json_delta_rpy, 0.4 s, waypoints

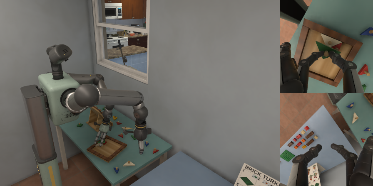R 299 -543 344, 0 -1 -100, 50 87 -1, 24, tips 0 -21 145, 23 103 129, 0 20 147, -23 103 129. L 318 -8 84, -18 12 -98, 79 60 -7, 10, tips 0 15 145, 23 -95 135, 0 -13 147, -23 -95 136. Base. Camera -247 -1268 1091, 55 73 -41, 80 -59 1

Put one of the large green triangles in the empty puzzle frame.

{"right": {"position": {"x": -0.2, "y": 0.8, "z": 0.6}, "thumb": {"thumb_x": 0.0, "thumb_y": -0.3, "thumb_z": 0.1}, "index": {"index_x": 0.0, "index_y": 0.0, "index_z": 0.1}, "middle": {"middle_x": 0.0, "middle_y": 0.4, "middle_z": 0.1}, "ring": {"ring_x": 0.0, "ring_y": 0.0, "ring_z": 0.1}}, "left": {"position": {"x": 5.3, "y": -20.6, "z": -2.9}, "rotation": {"roll": -0.3, "pitch": -0.3, "yaw": 2.1}, "grip": 0.00, "thumb": {"thumb_x": 0.0, "thumb_y": -2.5, "thumb_z": -0.9}, "index": {"index_x": 0.0, "index_y": -0.5, "index_z": -0.6}, "middle": {"middle_x": 0.0, "middle_y": 4.3, "middle_z": -1.2}, "ring": {"ring_x": 0.0, "ring_y": -3.5, "ring_z": -3.0}}, "base": {"forward": 0.0, "left": -0.2, "turn_left": 0.0}}
